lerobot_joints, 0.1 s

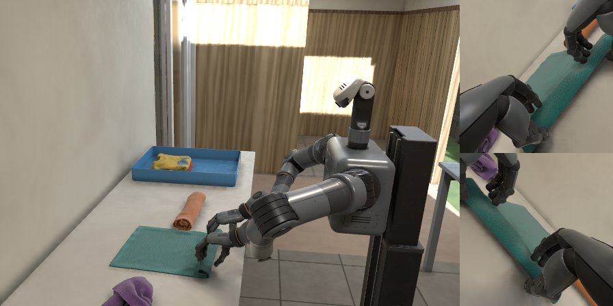R joints 31 60 -75 124 -15 -62 85, 503 -100 825, 34 -2 -94, 92 23 33, 33, tips 17 23 123, 26 72 125, 6 72 125, -15 71 121. L joints 80 60 -120 125 -10 -59 115, 507 71 841, 33 -1 -94, -89 31 -32, 36, tips 16 -21 124, 26 -73 125, 6 -73 125, -15 -73 121. Torso joints 628. Base. Camera 332 1263 1605, 9 -95 -30, -99 -11 3
{"right_j1.pos": 31.3, "right_j2.pos": 59.8, "right_j3.pos": -75.0, "right_j4.pos": 124.3, "right_j5.pos": -15.2, "right_j6.pos": -61.9, "right_j7.pos": 84.8, "right_grip.pos": 34, "right_thumb_x.pos": 16.6, "right_thumb_y.pos": 22.5, "right_thumb_z.pos": 123.1, "right_index_x.pos": 25.8, "right_index_y.pos": 71.5, "right_index_z.pos": 124.6, "right_middle_x.pos": 5.6, "right_middle_y.pos": 71.7, "right_middle_z.pos": 124.5, "right_ring_x.pos": -14.8, "right_ring_y.pos": 71.5, "right_ring_z.pos": 121.0, "left_j1.pos": 79.7, "left_j2.pos": 60.3, "left_j3.pos": -120.1, "left_j4.pos": 125.3, "left_j5.pos": -9.8, "left_j6.pos": -59.4, "left_j7.pos": 115.4, "left_grip.pos": 37, "left_thumb_x.pos": 16.5, "left_thumb_y.pos": -20.6, "left_thumb_z.pos": 123.7, "left_index_x.pos": 25.9, "left_index_y.pos": -73.0, "left_index_z.pos": 124.9, "left_middle_x.pos": 5.6, "left_middle_y.pos": -73.2, "left_middle_z.pos": 124.9, "left_ring_x.pos": -14.9, "left_ring_y.pos": -73.4, "left_ring_z.pos": 121.1, "t1.pos": 627.9, "forward.pos": 0.0, "left.pos": 0.0, "turn_left.pos": 0.0}

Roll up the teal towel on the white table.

{"right_j1.pos": 31.1, "right_j2.pos": 59.6, "right_j3.pos": -75.1, "right_j4.pos": 123.8, "right_j5.pos": -15.6, "right_j6.pos": -61.6, "right_j7.pos": 85.0, "right_grip.pos": 36, "right_thumb_x.pos": 18.4, "right_thumb_y.pos": 20.0, "right_thumb_z.pos": 123.6, "right_index_x.pos": 25.8, "right_index_y.pos": 69.7, "right_index_z.pos": 125.3, "right_middle_x.pos": 5.6, "right_middle_y.pos": 72.1, "right_middle_z.pos": 124.5, "right_ring_x.pos": -14.9, "right_ring_y.pos": 71.4, "right_ring_z.pos": 121.1, "left_j1.pos": 77.9, "left_j2.pos": 59.2, "left_j3.pos": -120.0, "left_j4.pos": 123.6, "left_j5.pos": -11.7, "left_j6.pos": -59.6, "left_j7.pos": 116.2, "left_grip.pos": 35, "left_thumb_x.pos": 16.5, "left_thumb_y.pos": -21.8, "left_thumb_z.pos": 123.7, "left_index_x.pos": 25.9, "left_index_y.pos": -71.7, "left_index_z.pos": 124.9, "left_middle_x.pos": 5.6, "left_middle_y.pos": -71.8, "left_middle_z.pos": 124.9, "left_ring_x.pos": -14.9, "left_ring_y.pos": -72.0, "left_ring_z.pos": 121.1, "t1.pos": 627.7, "forward.pos": -0.2, "left.pos": 0.0, "turn_left.pos": 0.0}
